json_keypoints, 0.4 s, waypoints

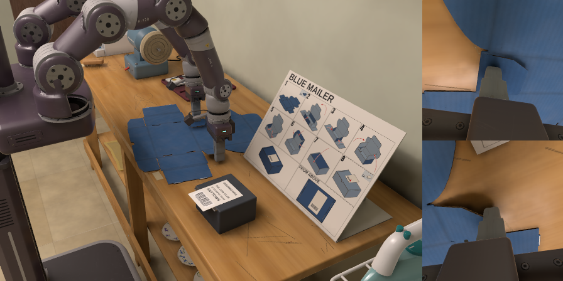R 471 -242 20, -1 -8 -100, -18 -98 8, 0. L 522 20 18, -3 -19 -98, -20 -96 19, 0. Base. Camera -54 -1175 724, 40 76 -52, 88 -47 0
{"right": {"points": [472.3, -232.5, 139.2, 473.1, -232.6, 18.7, 469.5, -252.3, 20.4]}, "left": {"points": [526.4, 42.6, 135.3, 520.4, 10.4, 19.5, 524.4, 29.6, 15.6]}, "base": [0.0, 0.0, 0.000]}

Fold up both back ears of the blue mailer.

{"right": {"points": [458.5, -261.5, 139.4, 464.5, -235.9, 21.9, 460.2, -255.6, 19.2]}, "left": {"points": [526.6, 43.0, 133.3, 520.5, 10.4, 17.6, 524.5, 29.9, 13.6]}, "base": [-0.1, 0.0, 0.000]}
